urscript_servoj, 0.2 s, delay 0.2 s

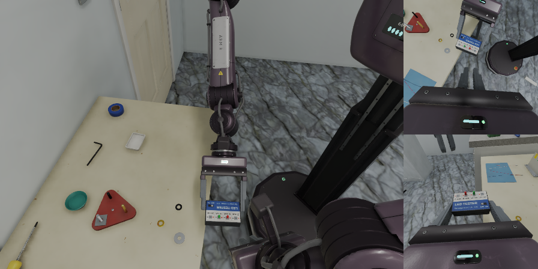R joints 71 46 -121 94 14 -3 -107, 552 -65 115, 54 68 -50, 78 -62 0, 84. L joints 99 14 -130 60 -38 51 42, 592 51 204, -19 -46 -87, -93 37 1, 11. Torso joints 855. Camera 759 113 698, -40 -51 -76, -80 60 1
servoj([1.2452, 0.8011, -2.1135, 1.6410, 0.2399, -0.0532, -1.8631]) # right
rq_move(59) # right
servoj([1.7331, 0.2513, -2.2745, 1.0520, -0.6711, 0.8861, 0.7307]) # left
rq_move(231) # left
set_torso([0.855])

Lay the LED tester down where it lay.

servoj([1.1041, 0.9206, -2.0807, 1.7922, 0.4705, -0.5558, -1.7979]) # right
rq_move(82) # right
servoj([1.7623, 0.2638, -2.3005, 1.0269, -0.6871, 0.9424, 0.7004]) # left
